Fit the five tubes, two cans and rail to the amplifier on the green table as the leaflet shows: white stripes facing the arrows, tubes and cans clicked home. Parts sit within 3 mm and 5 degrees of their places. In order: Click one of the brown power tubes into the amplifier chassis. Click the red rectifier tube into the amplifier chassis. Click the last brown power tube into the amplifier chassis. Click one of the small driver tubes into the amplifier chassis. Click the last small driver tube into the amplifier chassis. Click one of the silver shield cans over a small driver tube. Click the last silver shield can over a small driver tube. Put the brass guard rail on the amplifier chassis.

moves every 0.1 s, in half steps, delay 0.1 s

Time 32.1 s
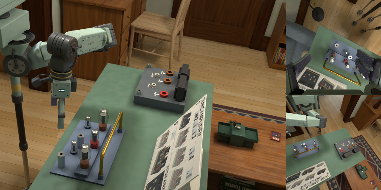C533 R452678476495600492474506596120e478646564

hold
B498502500
B493508500
B486516500
B479525500
B473532501
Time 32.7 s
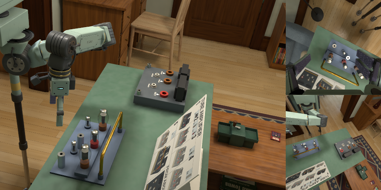C533 R450679481495600493474506596120e476646567

B469537501
B466540501
B466540500
B467539500
B469536500
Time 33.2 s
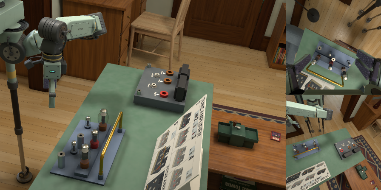C533 R437678506495600492473506596120e463646594

B473532501
B478525501
B485518500
B492509500
hold
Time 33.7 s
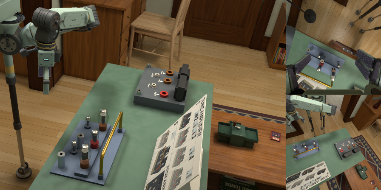C533 R430678520496600492473506596120e456646608

hold
hold
hold
hold
hold
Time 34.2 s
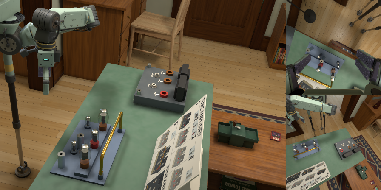C533 R431678520495600492473506596120e456646607

R500500500500500500460
R503500497499504499460
R506502494496508496460
R512504489493514490460
R517506486490520487460
R524508479488530481462
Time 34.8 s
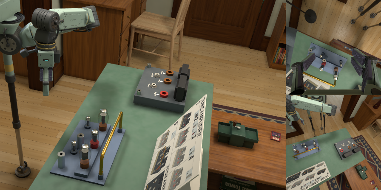C533 R433679518500599488483512598093e456647608

R530510474486538474500
R533512468485542467500
R537514464485546464500
R539514465487546463500
R539512465489546460500
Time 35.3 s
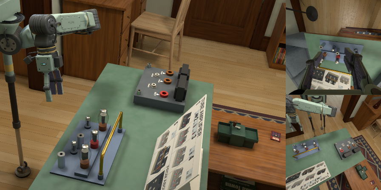C533 R442682510520594473524522594064e458650609

R539512465491544459500
R537512464492544457500
R536512468495538457500
R532510472496534459500
R527508476498528466500
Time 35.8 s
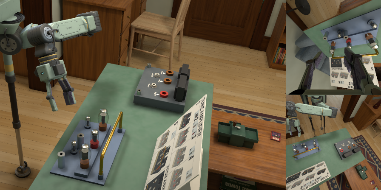C533 R451685502539582458562510578064e458652611

R520506481499522473500
R514504486499514482500
R509502492500508489500
R504500496500504494500
R501500499
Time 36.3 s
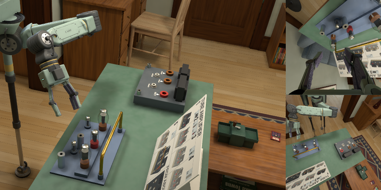C533 R454686498546575452572500569064e458652611

hold
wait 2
R506510494
R514524486
R526546472
R532562461
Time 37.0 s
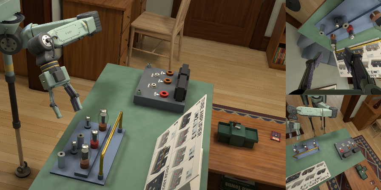C533 R456688497546575452572500569064e458653611

R533564460e510540470
R529556467
R520538478
R513524485
R507510493
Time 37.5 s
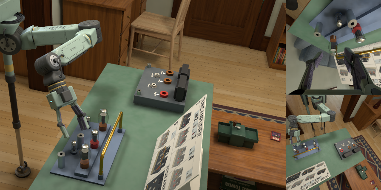C533 R463702488546575452572500569064e460661604

R504504499
hold
hold
hold
R507512493
R514524483
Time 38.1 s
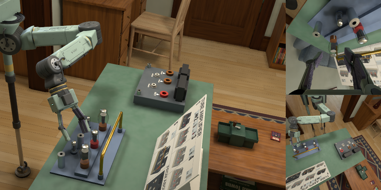C533 R464704488546575452572500569064e461662604

R526544472499500501500
R533556465
R536558465
R530548468
R520534478
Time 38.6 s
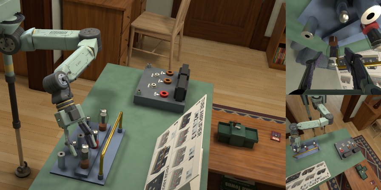C533 R471716480545575452572501569064e461668599

R514522486500500500460
R507514493500500500460
R504506496500500500460
R501502499500500500460
R500498500500500500460
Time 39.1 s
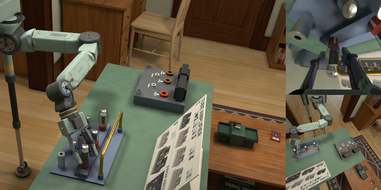C533 R474720477545575452572501569043e461671596

R500500500500500500490
R500500500500500500490
R500500500500500500490
hold
hold
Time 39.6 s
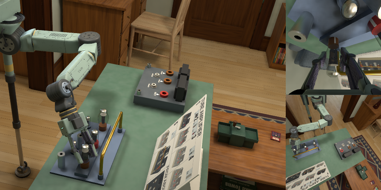C533 R474720477545575452572500569041e461671596

R500494500
R500490500
R500482500
R500478500
R500470500e499490499
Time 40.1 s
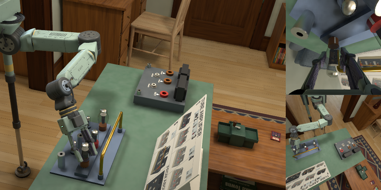C533 R474717477545575452572501569041e461669596

R503458503500498500500e499488501
R508434517500496500500
R519414534500494500500
R530414557500492500500
R541428577501488501500
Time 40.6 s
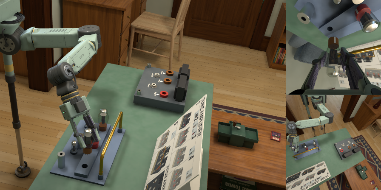C533 R476702482547575453570501571041e461664599

R546448591501488501500
R549458597501486501500
R552468600501484501500e493492582
R555472603501484501500e492500578
R553480601501484501500e487500579
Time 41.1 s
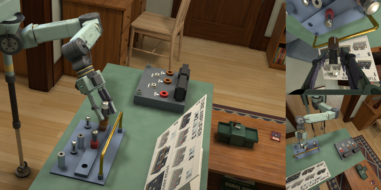C533 R490690508552576460560501580041e459658622

R555482603501484501500
R553484601501484501500
R555484606501484501500
R552488603501484501500
R555490606501484501500
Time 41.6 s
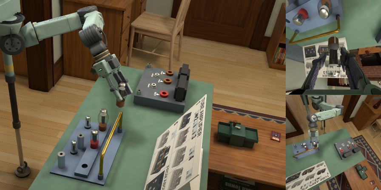C533 R504685535556577468549501587041e453657641

R556492604501484501500e476512562
R555494603501484501500
R555496606501484499500
R553498604501484499500
R553500604500484500500
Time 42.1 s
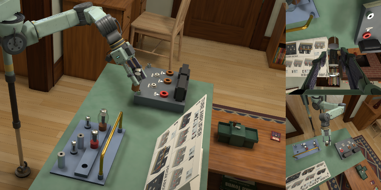C533 R518684562559577477536501593041e446659656

R553504604500484500500
R553508604501484499500e477520539
R553508604501484499500
R555510603500484500500
R556512607501484499500
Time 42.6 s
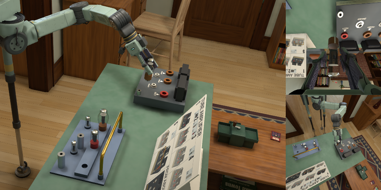C533 R532686588562577485523501597041e440663666

R553516604501484499500
R553518604500484497500
R552518600500484497500
R552520603500484497500
R553522604500484497500e496522510
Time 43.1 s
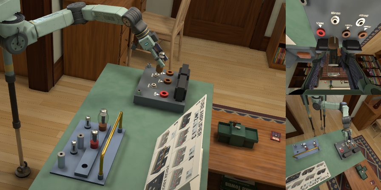C533 R546691615564576494509500600041e436667671

R551526601500484497500
R551528598500484497500
R551528598500484497500
R542530584501488499500
R534532564501490499500
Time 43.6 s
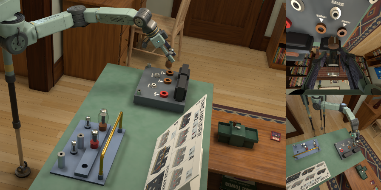C533 R558698640565576502496500600041e436672672

R521528536
R510524516
R501512504500498500500
hold
R499500499
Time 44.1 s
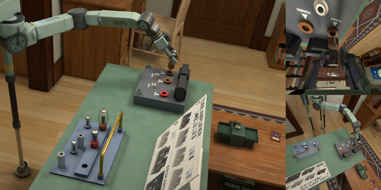C533 R561703646566575505493500600041e437674672

hold
hold
hold
R499506496499500499500
R497516494
R497524497
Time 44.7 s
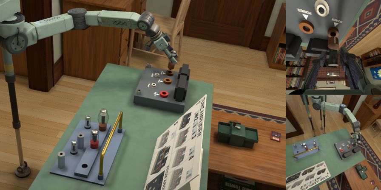C533 R561704645566575504493501600041e436675672

R500528500
R500530500
R500530500
R500526500
R500530500
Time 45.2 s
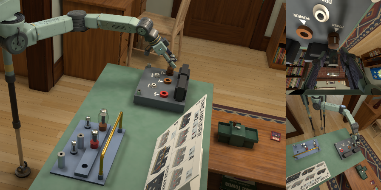C533 R560709645567574504493500600041e436677673

hold
hold
R500518500
R500508500
R500500500e503502497
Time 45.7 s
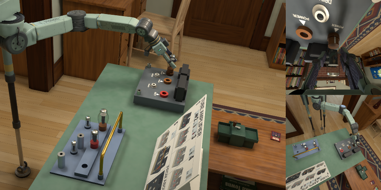C533 R560709645567574504493500600041e436678673

R500494500e504502496
hold
hold
R500496500500500500522
R500498500
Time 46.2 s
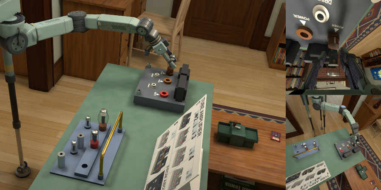C533 R560709645566575504493500600042e436678673

R500500500
hold
hold
hold
hold
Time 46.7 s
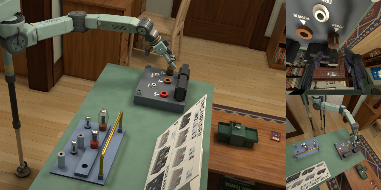C533 R560709645566575504493500600063e436678673

hold
R489488500
R475474497
R453450492
R437438483500500500486
R427432468500498500500
R423438452
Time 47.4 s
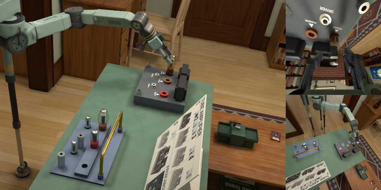C533 R550699642567575505493500600062e429672679

R425450434499498501500
R428462422499496501500
R435476413500496503500e509476489
R442486406500496503500
R444494399500496503500
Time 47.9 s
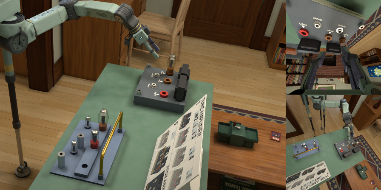C533 R532688624566575507490500599049e427664679

R445498397499494501500
R447500399499494501500
R445502397500496503500
R448504400500496503500e542482451
R448506400499496501500
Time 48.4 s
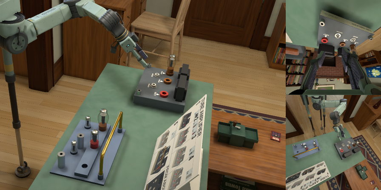C533 R519688601565575509485500599049e434658671

R445506397499494501500
R445506400
R447508401501496501500
R448510400500496500500e545486417
R447512399499494501500e544490410
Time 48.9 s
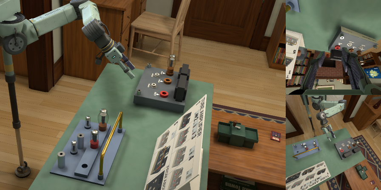C533 R504689573564576512481500598050e447652651

R448514400499494501500e540492406
R448514400e534490403
R447516401500496500500e532496397
R447516401500496500500
R447518401500494503500
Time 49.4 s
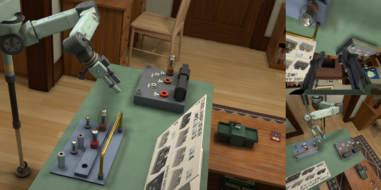C533 R492693549564576515477501597050e455650631

R448520400
R447522401500496500500
R448524403500496500500e495494391
R448524403499496501500e484486391
R449526402499496501500
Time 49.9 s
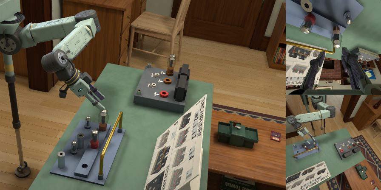C533 R478698524562576518472500596049e457650602

R454526409499496499500
R463528422500496500500
R476526440
R489524463499498501500
R502520487
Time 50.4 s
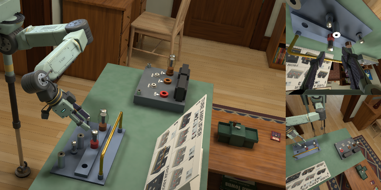C533 R467706502561576521468499595050e451652576

hold
R503504500
hold
hold
hold
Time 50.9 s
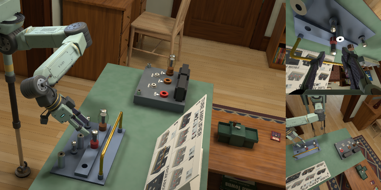C533 R468708501561577521468500595049e452653576

R508508503
R517520506
R530536510
R537548512
R537546512
R532538510
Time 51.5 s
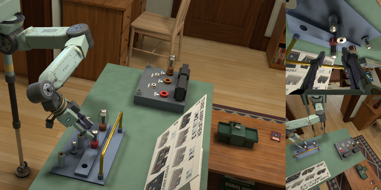C533 R474715503561577521468500595049e454657578

R521528507
R515518505499502499460
R508510503499500499460
R504506501500500500460
R501502501500500500460
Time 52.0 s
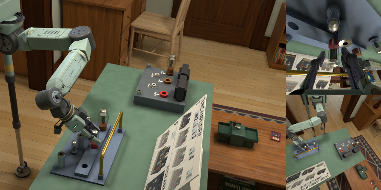C533 R479721504561576520468501595040e455659580

R500500500500500500464
hold
hold
R500500500
hold
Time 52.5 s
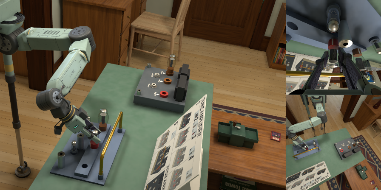C533 R479721504561576520468501595028e455659580

hold
R500496500
R500490500
R500482500
R500478500
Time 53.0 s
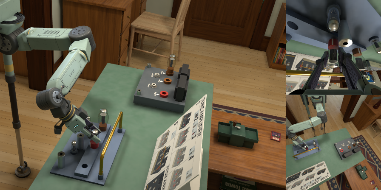C533 R479720504561576520468501595028e455658580

R500468500e499490504
R501456501e498486507
R508432511500502500500
R517410523500506500500
R533404543500510500500
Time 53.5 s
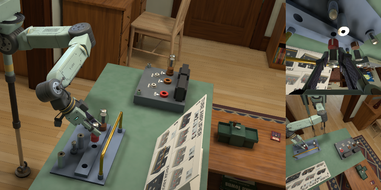C533 R480708506561576519469501595028e454652585

R547418560501512501500
R560438573501514501500
R566450580501518501500
R569462586500520500500e502492612
R573468590499520501500
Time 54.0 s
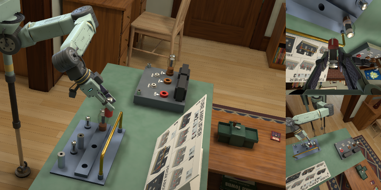C533 R492691520562577513480500598028e455644603

R572478589499518501500e501524608
R573482590500518500500e501540605
R572490592500520500500e494540600
R575494595500520500500e484530599
R572500592500520500500e480528589
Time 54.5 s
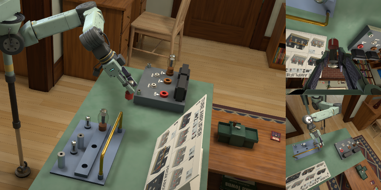C533 R512685546563578500499501600028e453651636

R573506590500520497500e479532582
R573514590500520497500e477538577
R572520589499520499500
R569526589499518499500e475530560
R569532589500518497500e475532555
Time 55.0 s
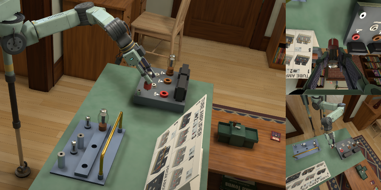C533 R531688569562577488517501598028e448660654

R568536587500518497500e479538545
R568542585500520497500
R558544572499516499500
R547542560499512499500
R528536537501508499500
